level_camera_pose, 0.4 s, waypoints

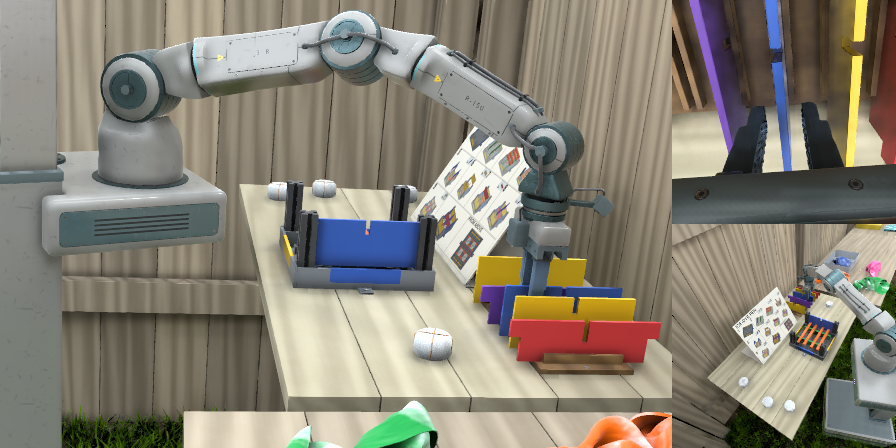R 330 469 1332, -1 100 1, 16 1 -99, 26. Base. Camera 544, 2 28 96, 100 -8 0
R582617583499600501516501401026 B500500500

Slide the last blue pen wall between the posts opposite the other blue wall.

R582617583499600501516501401000
